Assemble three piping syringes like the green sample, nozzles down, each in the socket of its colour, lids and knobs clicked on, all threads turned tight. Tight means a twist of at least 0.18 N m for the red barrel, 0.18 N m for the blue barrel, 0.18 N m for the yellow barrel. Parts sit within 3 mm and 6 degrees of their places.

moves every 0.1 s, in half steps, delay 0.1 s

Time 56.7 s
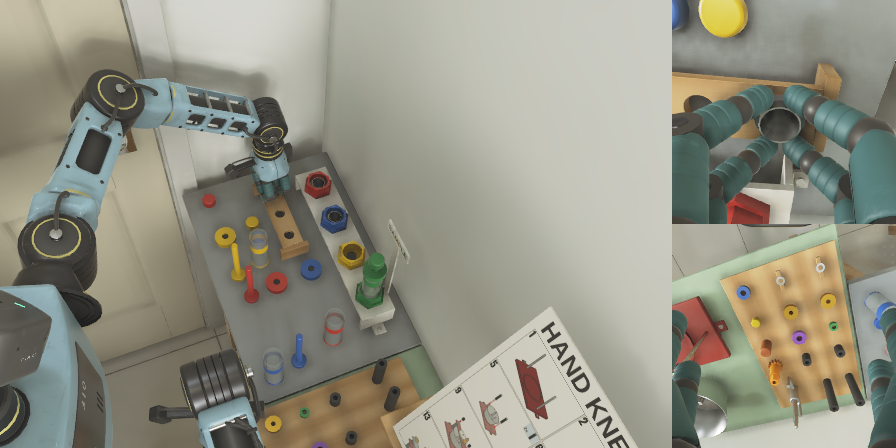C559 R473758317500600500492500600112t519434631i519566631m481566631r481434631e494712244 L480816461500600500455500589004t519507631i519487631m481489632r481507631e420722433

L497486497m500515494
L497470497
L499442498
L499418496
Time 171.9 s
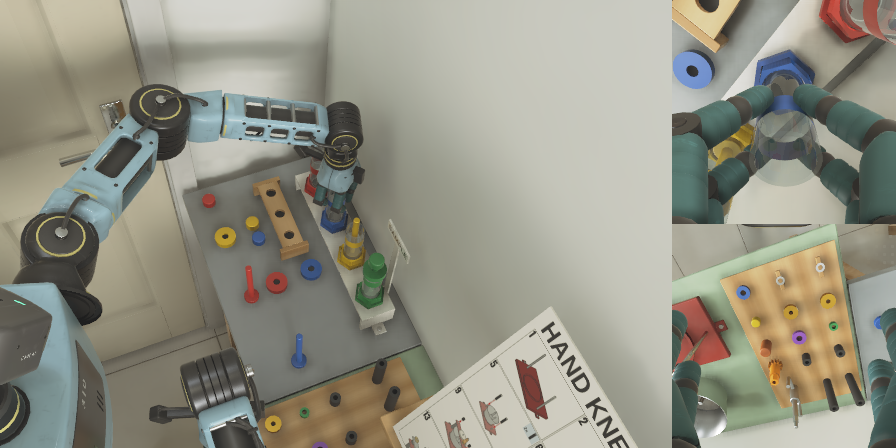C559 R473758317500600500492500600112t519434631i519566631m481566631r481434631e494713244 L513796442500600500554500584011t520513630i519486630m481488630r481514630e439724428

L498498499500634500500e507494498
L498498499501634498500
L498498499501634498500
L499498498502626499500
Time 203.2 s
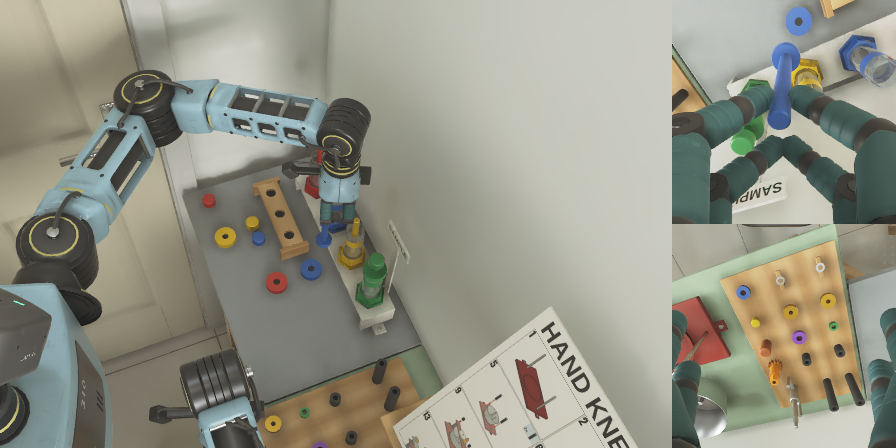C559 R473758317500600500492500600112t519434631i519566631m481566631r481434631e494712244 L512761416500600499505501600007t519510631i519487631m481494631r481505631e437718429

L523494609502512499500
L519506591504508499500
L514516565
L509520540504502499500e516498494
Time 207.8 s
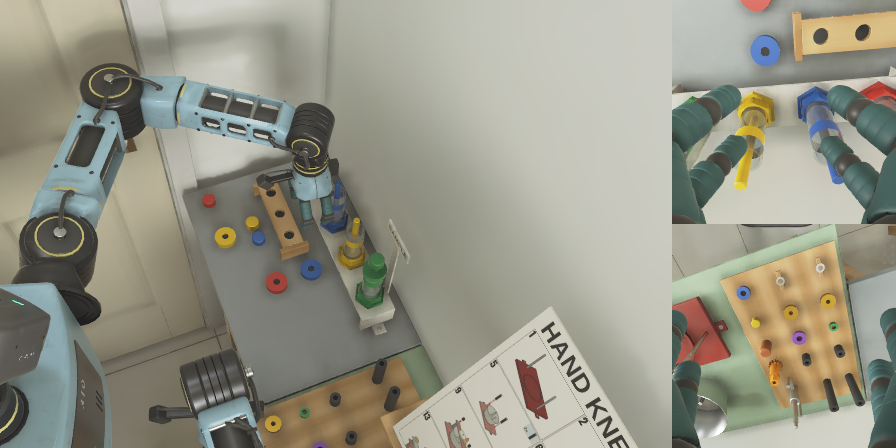C559 R473758317500600500492500600112t519434631i519566631m481566631r481434631e494712244 L499778423501600502466499594050t519533631i519467631m481467631r481533631e422718433

L444602450496464501500
L453608456498474501500
L462610468498482501500
L472606475498488499500
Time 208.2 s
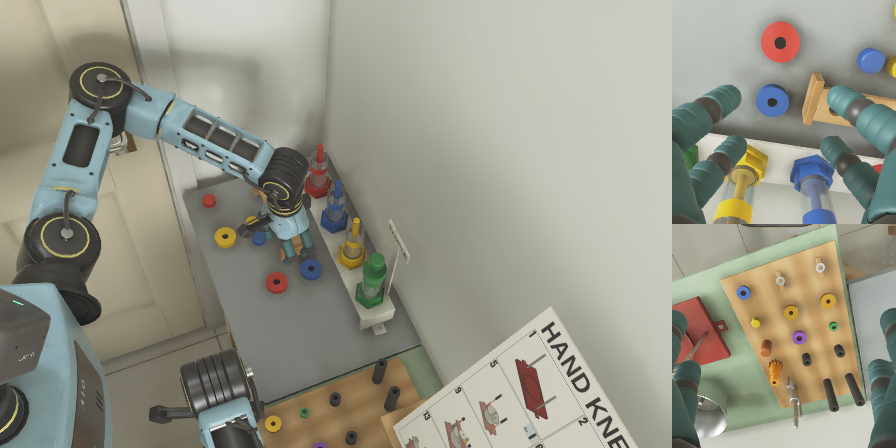C559 R473758317500600500492500600112t519434631i519566631m481566631r481434631e494712244 L489796414500600501445500583050t519533631i519467631m481467631r481533631e418718433

L480596484498492499500
L487580488500496500500
L492560493
L495542496
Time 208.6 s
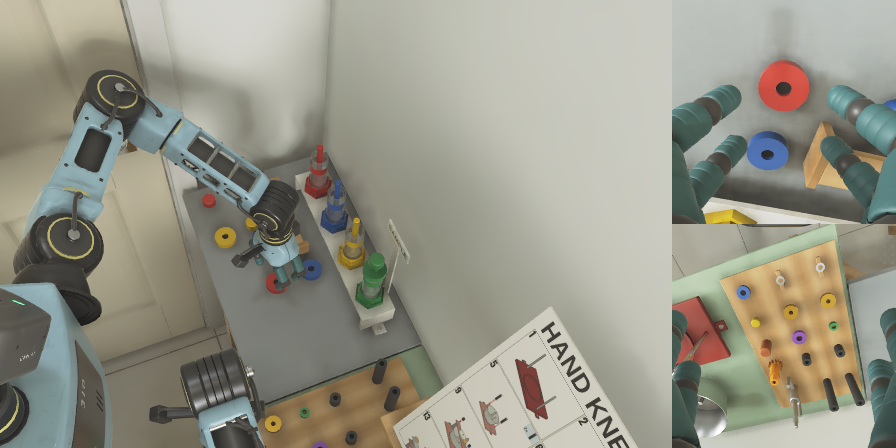C559 R473758317500600500492500600112t519434631i519566631m481566631r481434631e494712244 L485813411500600500440500580050t519533631i519467631m481467631r481533631e421722432

L497524497
hold
hold
hold
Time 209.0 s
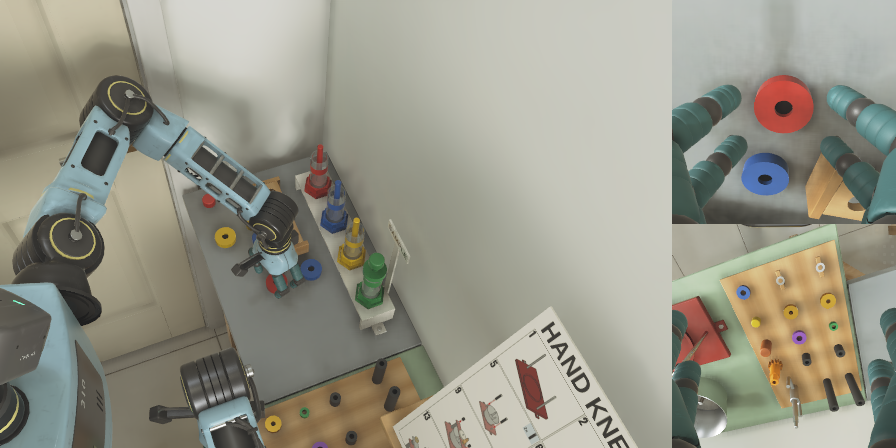C559 R473758317500600500492500600112t519434631i519566631m481566631r481434631e494712244 L485819411500600500440500580050t519533631i519467631m481467631r481533631e423724432

L499510498t500495500i500505500m500505500r500495500
L499524498501498498500
L499528498t500495500i500505500m500505500r500495500
L498524499t500495500i500505500m500505500r500495500
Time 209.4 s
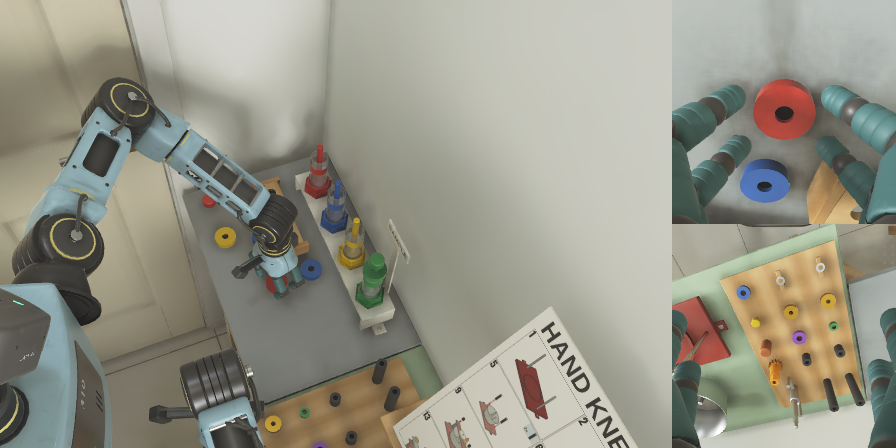C559 R473758317500600500492500600112t519434631i519566631m481566631r481434631e494712244 L485822411500600500439500580043t519529631i519470631m481471631r481530631e423725432

L498514499500500500500t500495500i500505500m500505500r500495500
L499508498t500495500i500505500m500506500r500494500
L499502498t500495500i500505500m500506500r500494500
Lt500495500i500505500m500506500r500494500
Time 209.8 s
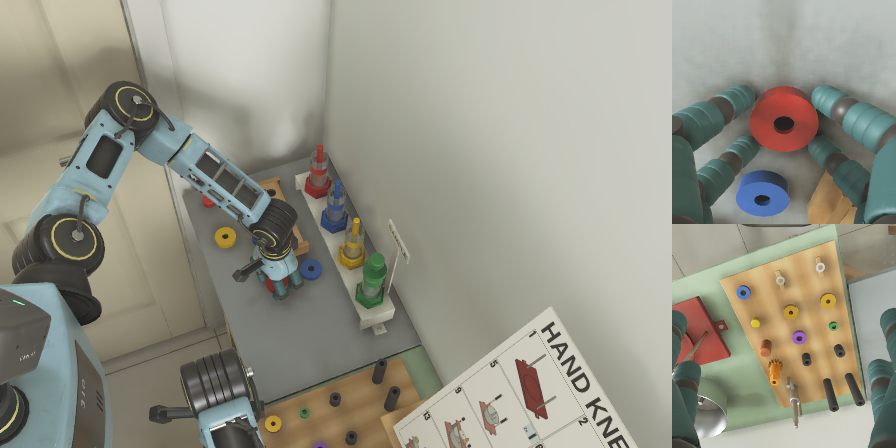C559 R473758317500600500492500600112t519434631i519566631m481566631r481434631e494712244 L485825411500600500439500579032t519523631i519476631m481476631r481524631e424727431

Lt500495500i500505500m500506500r500494500
Lt499500500i500501500m500501500r500499500
Lt500497499i500505498m500506498r500494498
Lt500494498i500510497m500511496r500489496
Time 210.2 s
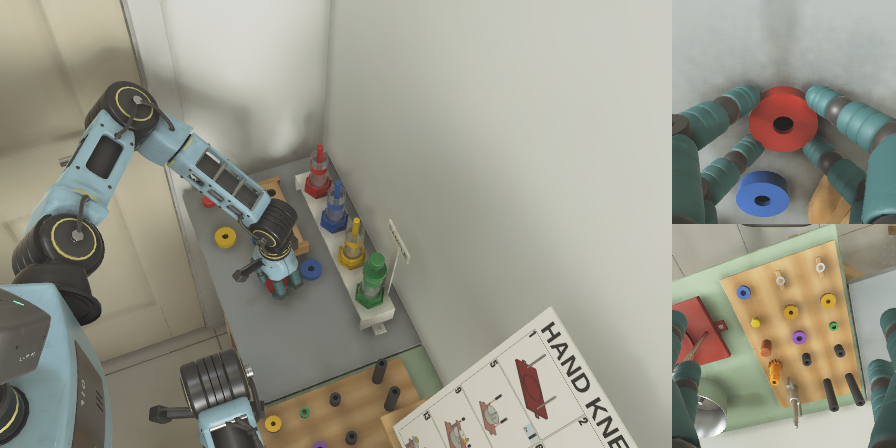C559 R473758317500600500492500600112t519434631i519566631m481566631r481434631e494712244 L485825411500600500439500579027t519521631i519478631m481479632r481521632e424727431

Lt500491497i500513496m500515495r500486495
Lm500513495
L499488498
L498472499
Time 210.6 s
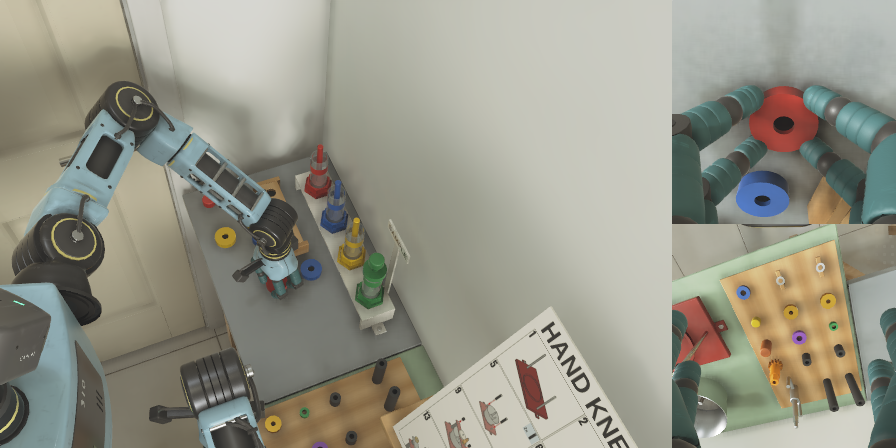C559 R473758317500600500492500600112t519434631i519566631m481566631r481434631e494712244 L485825411500600500439500579023t519519630i519480631m481481631r481519631e425727431

L499446502
L502424507
L507402517
L510390528500502500500
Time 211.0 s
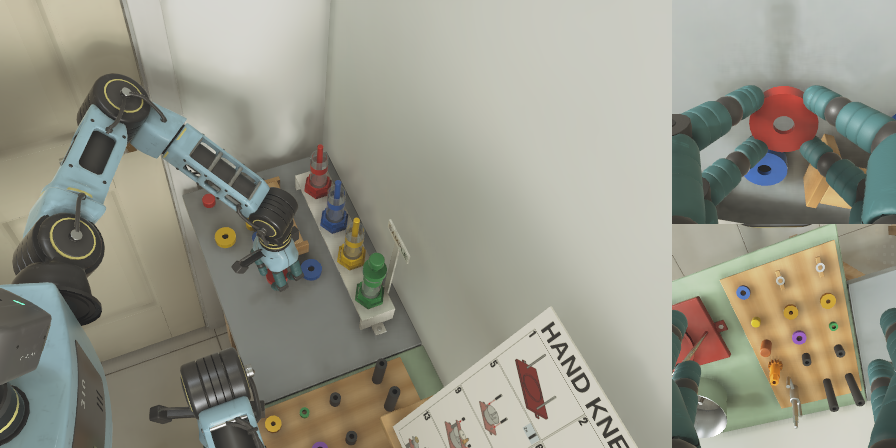C559 R473758317500600500492500600112t519434631i519566631m481566631r481434631e494712244 L485815412500600500439500579022t519519630i519480630m481482631r481519631e422724432

L515384542500504500500
L520386552500506500500
L525394564499506502500
L528402573499508502500
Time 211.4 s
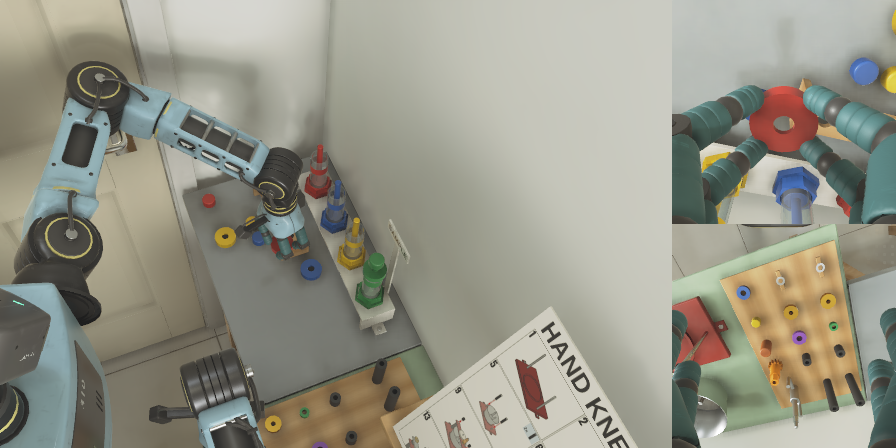C559 R473758317500600500492500600112t519434631i519566631m481566631r481434631e494712244 L488795419501600500441501581022t519519630i519480630m481482631r481519631e416718433

L531412585502508501500
L535420592502510501500
L537432599502512501500
L542444604500512500500
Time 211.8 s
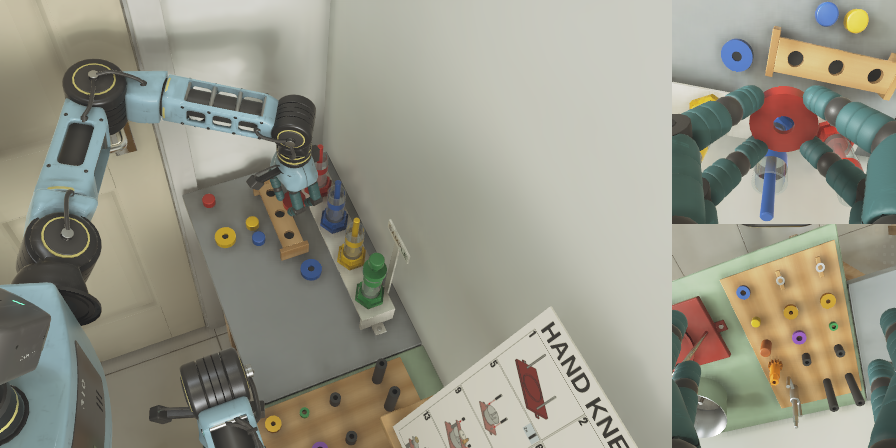C559 R473758317500600500492500600112t519434631i519566631m481566631r481434631e494712244 L494780435500600500446500584022t519519630i519480630m481482631r481519631e417717433

Re498500501 L541460606502512501500e558508494
L540472604502512499500e565508492
L535486592e564504490
L529498576504506499500
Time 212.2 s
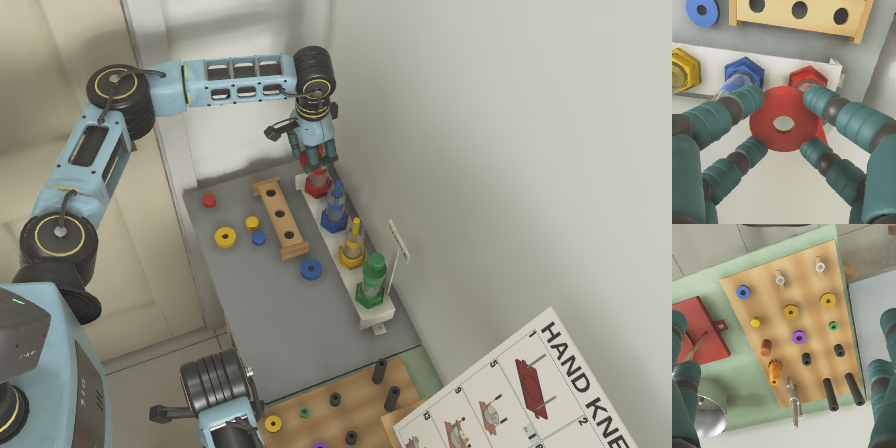C559 R473758317500600500492500600112t519434631i519566631m481566631r481434631e494712244 L501774453500600499452501588022t519519630i519480630m481482631r481519631e426718432

L519510554504504499500
L511518533
L504516516
hold
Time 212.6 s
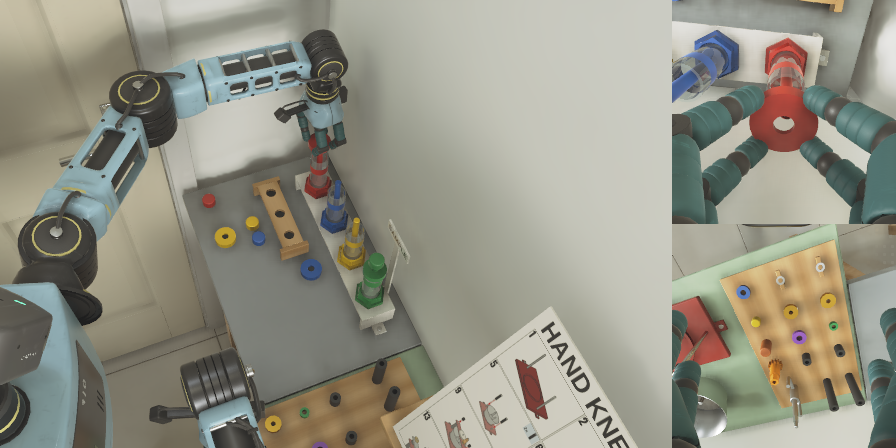C559 R473758317500600500492500600112t519434631i519566631m481566631r481434631e494713244 L505776462500600499454501589022t519519630i519480630m481482631r481519631e434719430

hold
hold
L499500498
L499502496
L499508496
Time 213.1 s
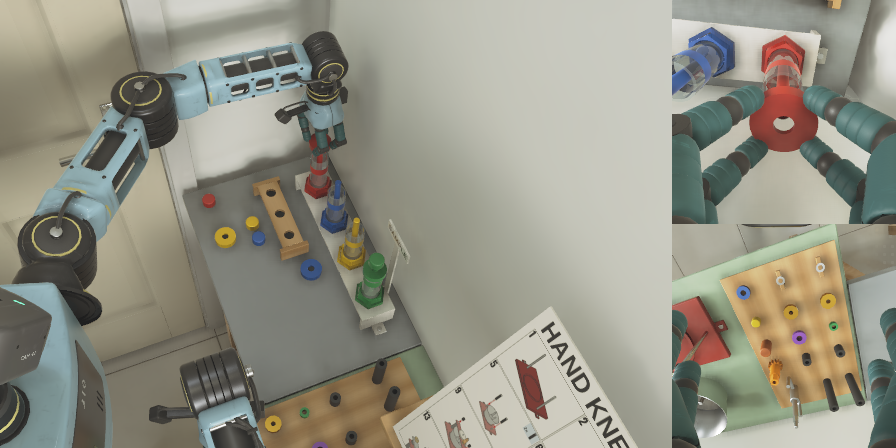C559 R473758317500600500492500600112t519434631i519566631m481566631r481434631e494713244 L505777463500600500454500589022t519519630i519480630m481482631r481519631e435720430

L499514498
L499520498
L499522498501500498500
L497524497505500491500
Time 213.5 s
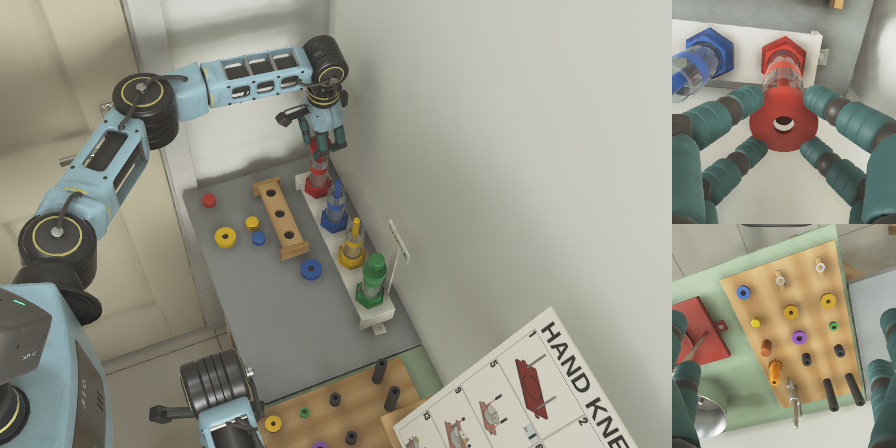C559 R473758317500600500492500600112t519434631i519566631m481566631r481434631e494713244 L505780463500600500454500589022t519519630i519480630m481482631r481519631e435720430

L493524496509500484500
L489522495511500478500
L489518495511500478500
L492512493507500483500
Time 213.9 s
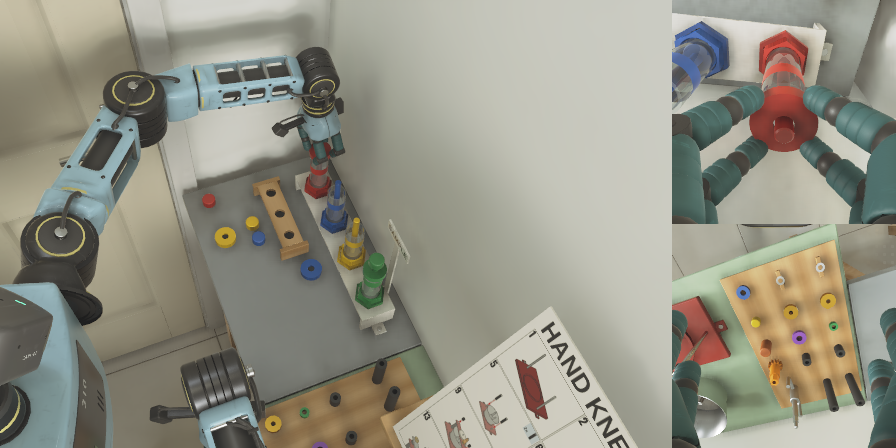C559 R473758317500600500492500600112t519434631i519566631m481566631r481434631e494713244 L505784463507600505454499589022t519519630i519480630m481482631r481519631e429720431

hold
L501502498
hold
L502500501
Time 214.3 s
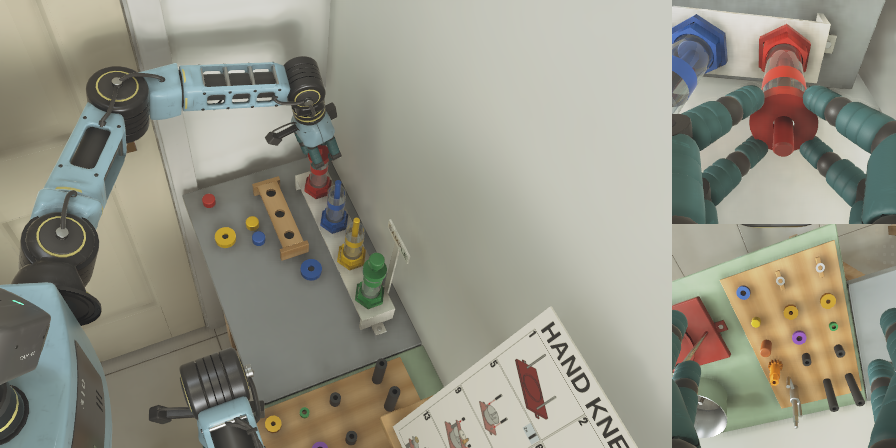C559 R473758317500600500492500600112t519434631i519566631m481566631r481434631e494713244 L504786462515599508454500589022t519519630i519481630m481482631r481519631e425720432

L500498500499500502500
L502500501496500507500
L502502501492500514500
L502504499490500520500
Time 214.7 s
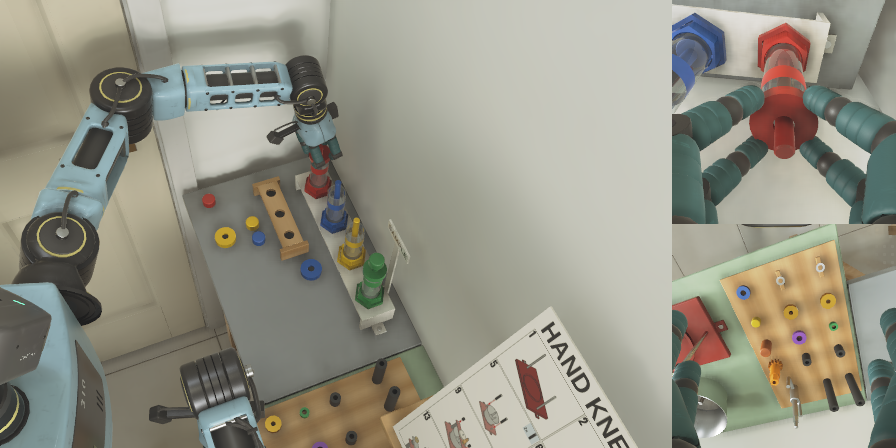C559 R473758317500600500492500600112t519434631i519566631m481566631r481434631e494713244 L505786463513599507454500589022t519519630i519480630m481482631r481518631e426720432

L502504499489500522500
L501500498493500517500
hold
hold
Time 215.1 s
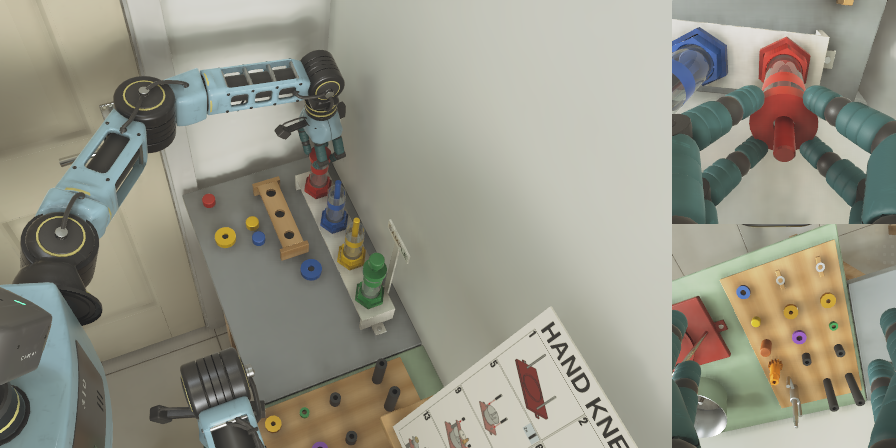C559 R473758317500600500492500600112t519434631i519566631m481566631r481434631e494713244 L505787463501600500454501589022t519519630i519481630m481482631r481518631e435722430

L497498497
hold
Lt500491497i500514495m500514495r500486495
L499502498t500485494i500523490m500523490r500477490
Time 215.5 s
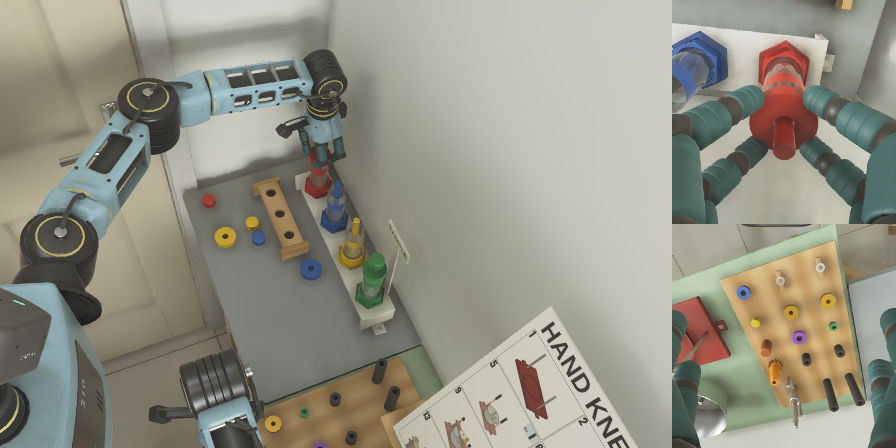C559 R473758317500600500492500600112t519434631i519566631m481566631r481434631e494713244 L505787463500600500454500589022t519519630i519481630m481482631r481518631e436723429

L499506498t500483493i500526488m500526488r500474488
L497508497
L497508497
L498512499t499485494i500525488r500474487
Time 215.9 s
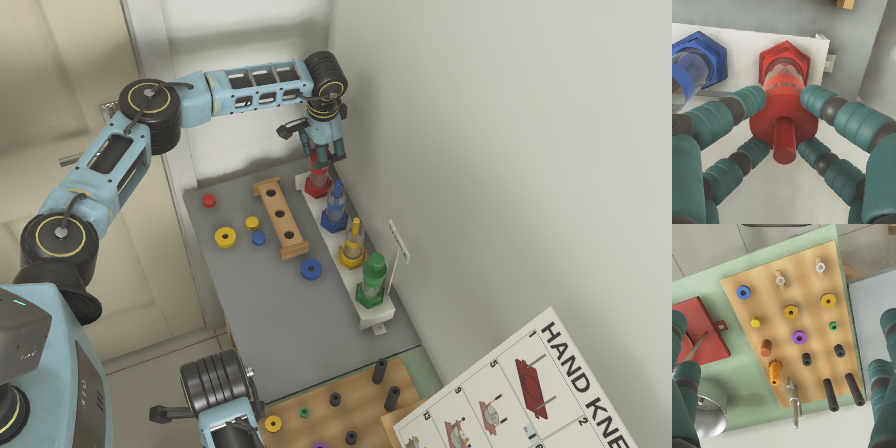C559 R473758317500600500492500600112t519434631i519566631m481566631r481434631e494713244 L505788463500600500454500589019t520517629i519482630m481483630r481517630e436723429

L498514499
L498514499
hold
hold
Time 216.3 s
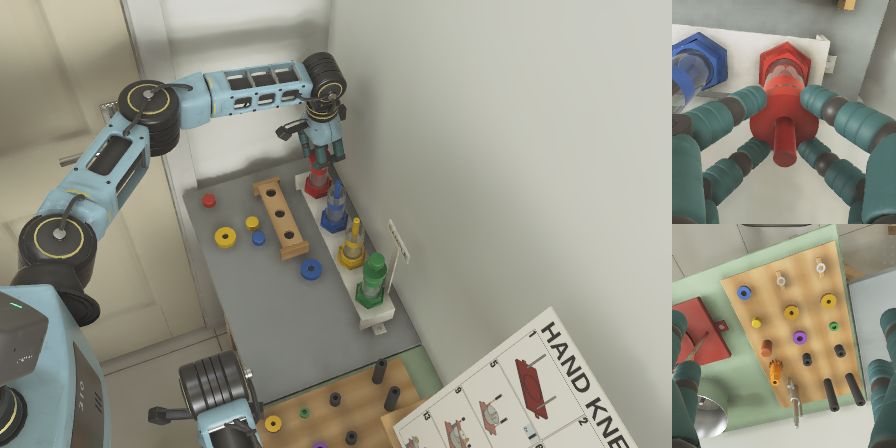C559 R473758316500600500492500600112t519434631i519566631m481566631r481434631e494713244 L505789462501600500454500589019t520517629i519482630m481483630r481517630e437723429

L500510500t499492497i500513495m500513495r500486495
L500508500502502501500t500499500i500500501m500500501r500501500
Lt500502500i500498500m500498500r500502500
L498504499500500500500t500504500i500496500m500497500r500504500
L498504499500500500500t500510500i500490500m500489500r500511500
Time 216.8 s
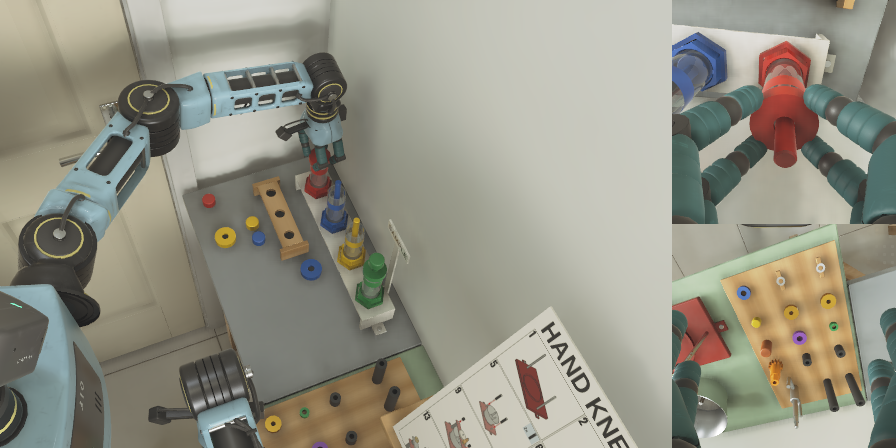C559 R473758317500600500492500600112t519434631i519566631m481566631r481434631e494713244 L505789463500600500455500589024t520520630i519480630m481481631r481520631e437723429

L498502499t499515501i500485501m500484500r500515500
L496486499t499513501i500485501m500485500r500513500
L492466493t499505501i500494501m500493500r500506500
L470452481i500499500m500499500r500501500
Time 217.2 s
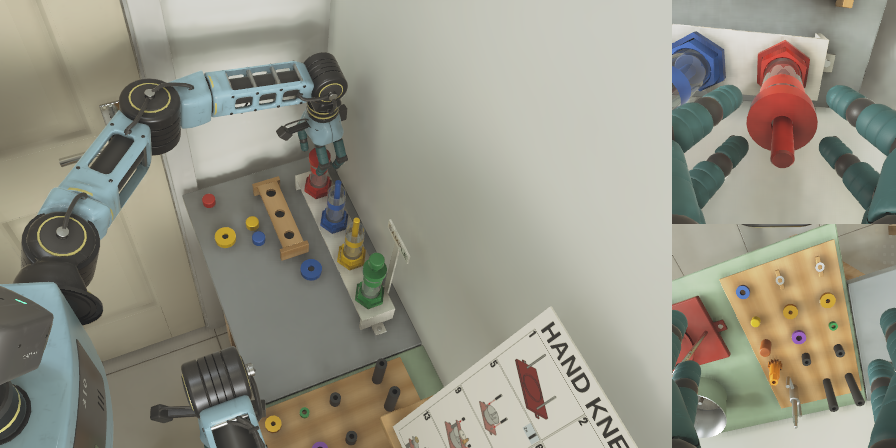C559 R473758317500600500492500600112t519434631i519566631m481566631r481434631e494713244 L505788463500600500455500589052t519534631i519466631m481467631r481533631e436723429

L443450466i500502500
L416468454500502500500
L396490444498506501500
L387514439498508501500
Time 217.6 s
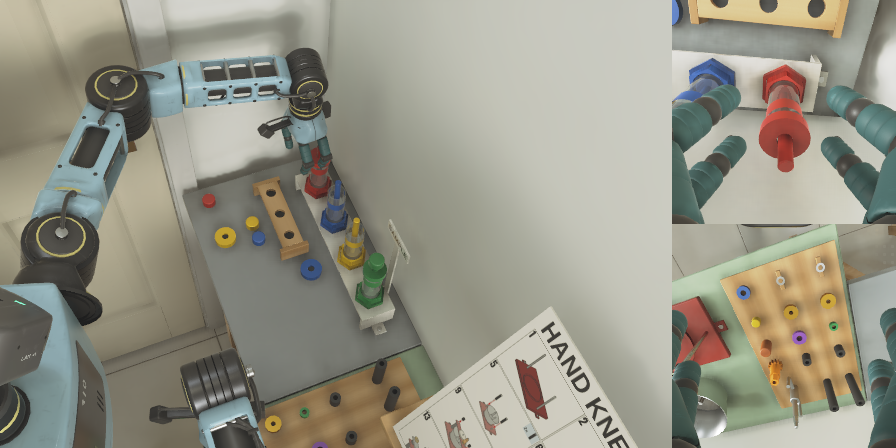C559 R473758317500600500492500600112t519434631i519566631m481566631r481434631e494713244 L495781457501600502455499589051t519533631i519466631m481467631r481533631e425719432

L386530436498508501500
L389546437498506501500
L395560441498506501500e417474485
L403574446
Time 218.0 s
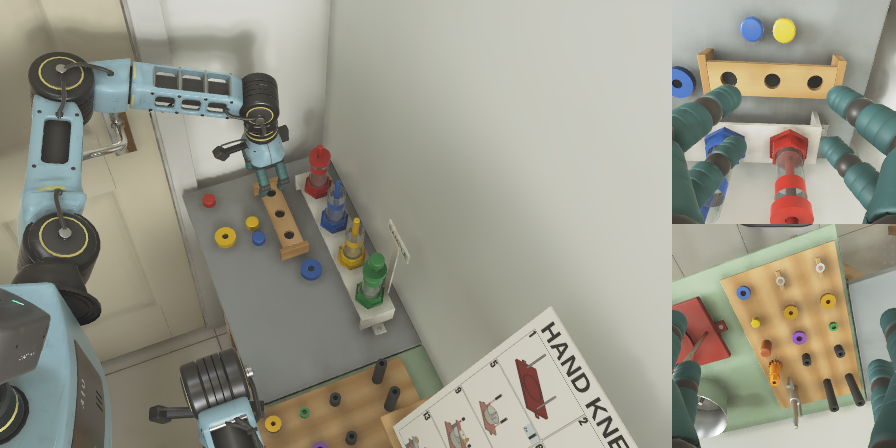C559 R473758317500600500492500600112t519434631i519566631m481566631r481434631e494713244 L476787447501600502459499591050t519533631i519467631m481467631r481533631e405713432

L412584451496504501500
L427596459498504501500
L441598466
L457594475
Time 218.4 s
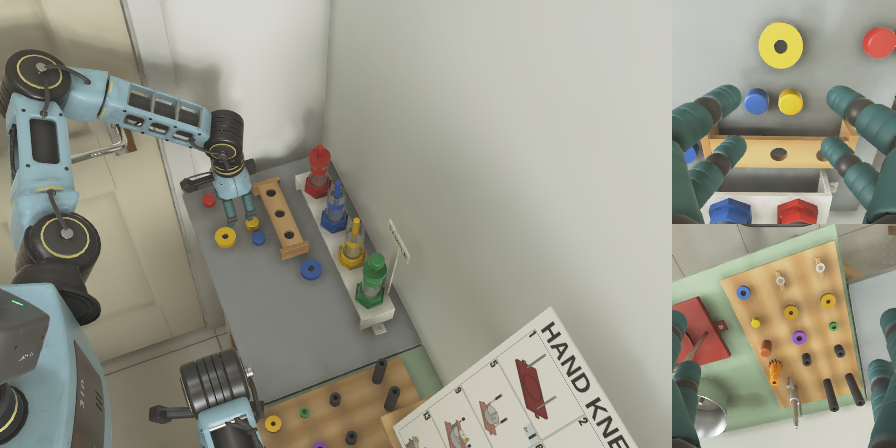C559 R473758317500600500492500600112t519434631i519566631m481566631r481434631e494713244 L462803439500600501461499592050t519533631i519467631m481467631r481533631e396709430

L472582483498502499500
L484564491
L491546495
L495526496
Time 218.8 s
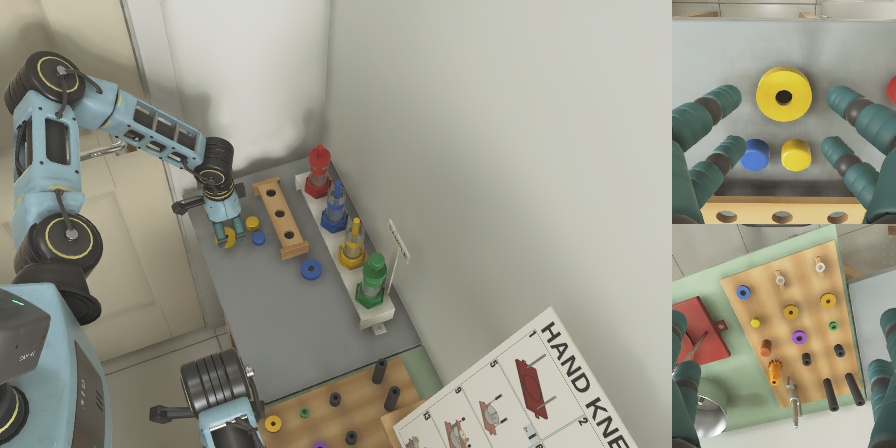C559 R473758317500600500492500600112t519434631i519566631m481566631r481434631e494713244 L458817437500600500462500593050t519533631i519467631m481467631r481533631e399711431

hold
hold
hold
L499510498t500495500i500505500m500505500r500495500
L499522498
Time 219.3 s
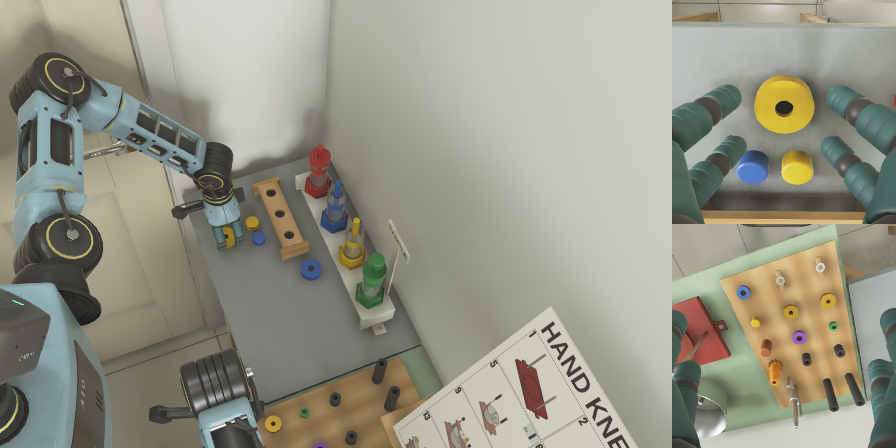C559 R473758317500600500492500600112t519434631i519566631m481566631r481434631e494713244 L457819436501600500462500593050t519533631i519467631m481467631r481533631e401712431

L498526499t500495500i500505500r500495500
L498522499t500495500i500505500m500505500r500495500
L498514499t500495500i500505500r500495500
L497508497t500495500i500505500m500504500r500495500
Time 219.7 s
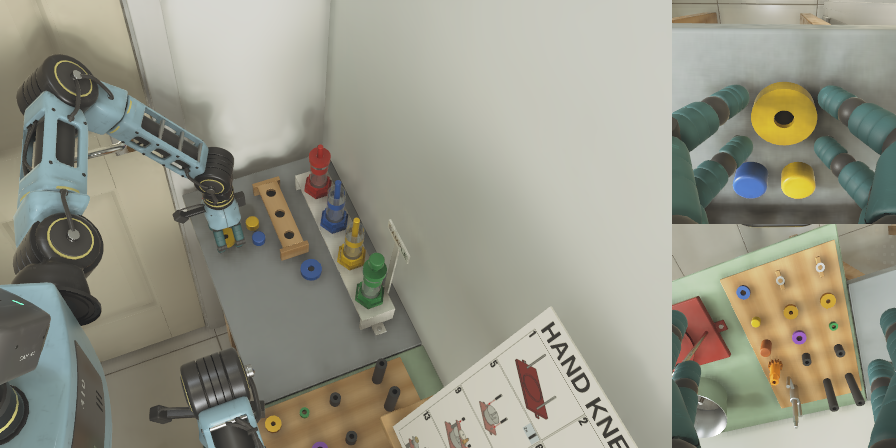C559 R473758317500600500492500600112t519434631i519566631m481566631r481434631e494713244 L457824437500600500462500593039t519527631i519472631m481472631r481528631e403714432

Lt500495500i500505500m500504500r500495500
L499500498t500495500i500505500m500504500r500496500
Lt500495500i500505500m500504500r500496500
Lt500499500i500501500m500504500r500496500
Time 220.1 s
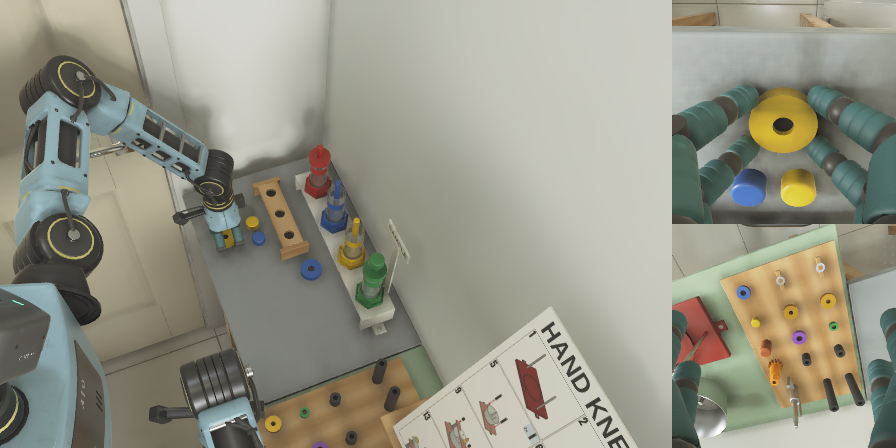C559 R473758317500600500492500600112t519434631i519566631m481566631r481434631e494713244 L457825436501600500462500593027t519521631i519477631m481476631r481522631e404714432

Lt500499499i500502499m500501500r500499500
Lt500496499i500507498m500505499r500495499
Lt500493498i500511497m500509498r500491498
L499496498m500509497r500491497
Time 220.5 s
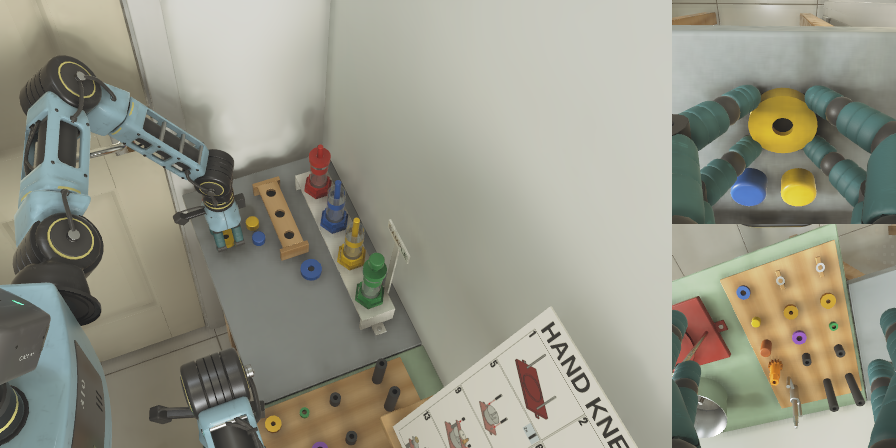C559 R473758317500600500492500600112t519434631i519566631m481566631r481434631e494713244 L457825436501600500462500593025t519520631i519479631m481478631r481521631e404714432

L499486498
L501472498
L503448497
L507422496e463484491
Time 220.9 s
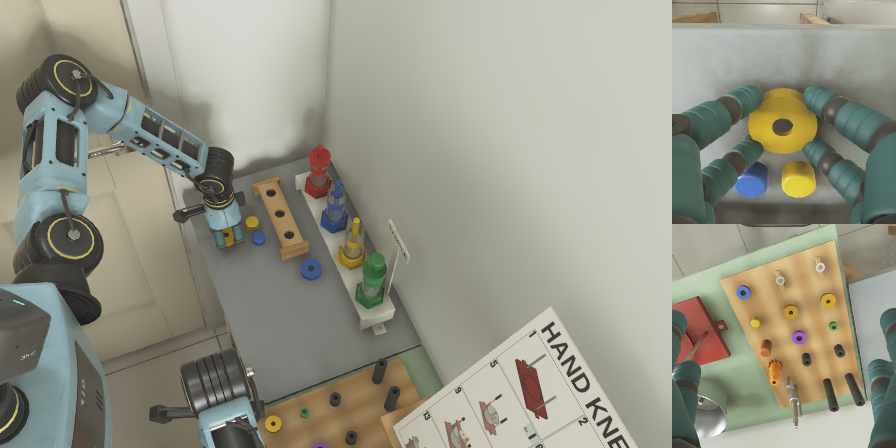C559 R473758317500600500492500600112t519434631i519566631m481566631r481434631e494713244 L457822436501600500462500593023t519519631i519480631m481479631r481520631e403713432

L519400491
L531388488t500493498i500511497m500510498r500490497
L546386487499500502500i500512496m500511497r500488496
L557388484499502502500t500492498i500513496
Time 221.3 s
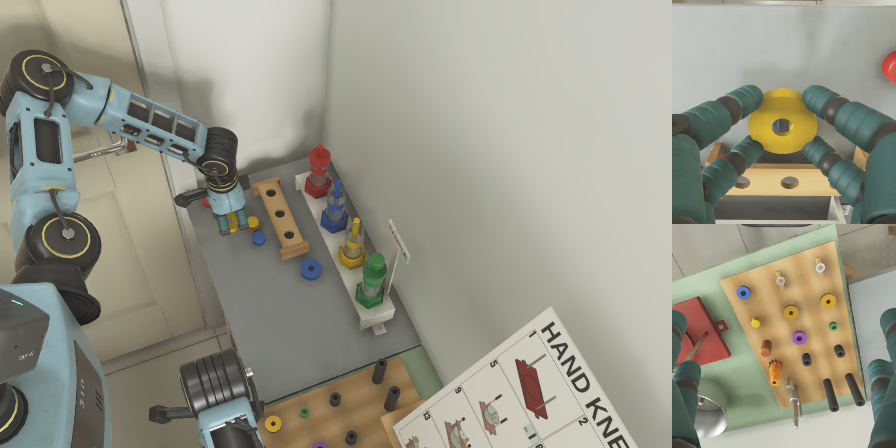C559 R473758317500600500492500600112t519434631i519566631m481566631r481434631e494713244 L461805435501600500462500593022t519518631i519480631m481479631r481520631e396710430

L570394481m500512496
L580402478500504500500r500488496
L589412475500504500500
L596420473500504500500
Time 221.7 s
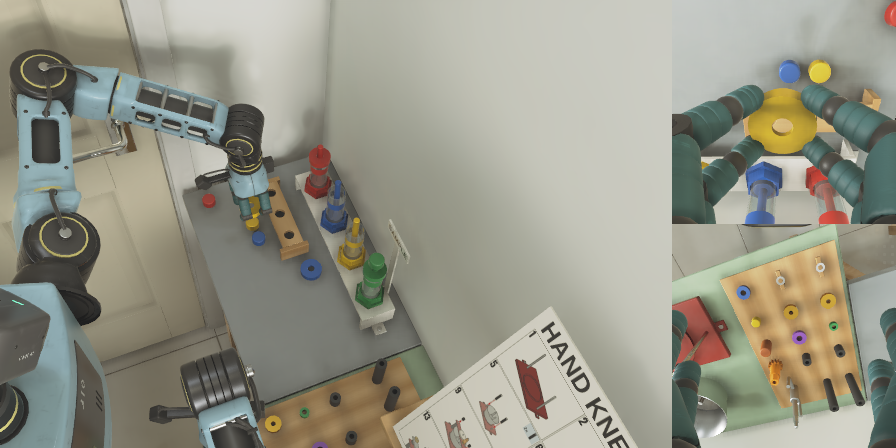C559 R473758317500600500492500600112t519434631i519566631m481566631r481434631e494713244 L474787433500600500464500593021t519518631i519480631m481479631r481520631e399710431

L605430471500504500500
L612440469500506500500
L617452466500506500500
L619462467501506498500
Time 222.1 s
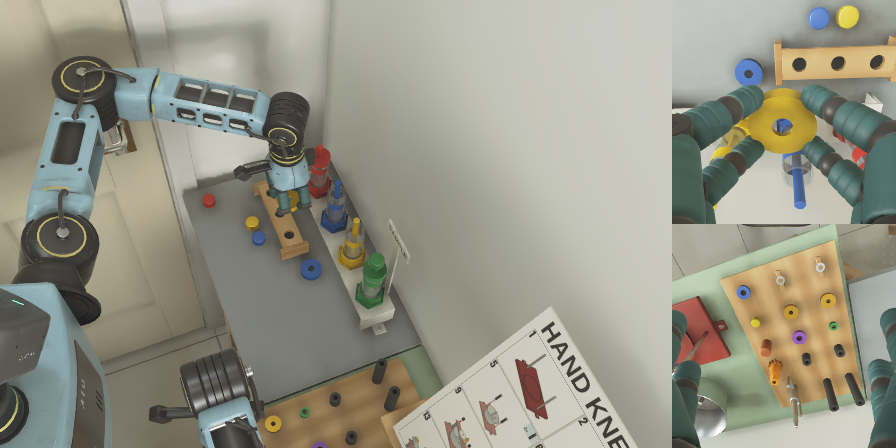C559 R473758317500600500492500600112t519434631i519566631m481566631r481434631e494713244 L493775428500600500467500594021t519518631i519480631m481479631r481520631e414715433

L617474466e616522481
L612486467501504498500
L596504473502504499500
L576520477
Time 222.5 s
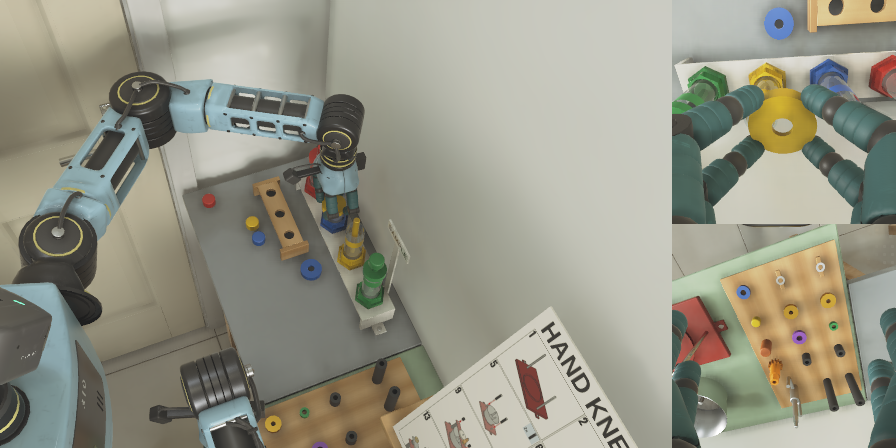C559 R473758317500600500492500600112t519434631i519566631m481566631r481434631e494713244 L513771423499600499469500595021t519518631i519480631m481479631r481520631e434720430

L548530485
L526530491
L509520497
Lt499495498i501510497m501510497r501490497
